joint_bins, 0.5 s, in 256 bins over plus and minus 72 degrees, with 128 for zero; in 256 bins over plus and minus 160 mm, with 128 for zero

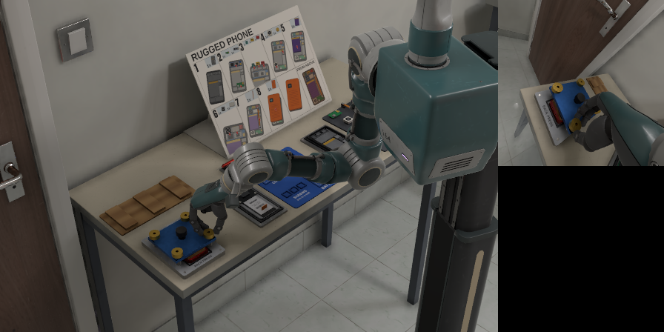R joints -6 13 -6 124 -13 -89 41, 428 -223 54, 0 -1 -100, 83 -55 0, 14, tips 12 32 124, 24 63 126, 6 57 124, -11 43 56, -22 42 51. Torso joints 760. Base. Camera 742 1049 1205, -25 -76 -60, -94 33 -2

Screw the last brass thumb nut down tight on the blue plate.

126 135 130 130 142 134 118 46 118 111 133 129 141 132 127 131 129 128 128 128 128 128 128 128 128 128 128
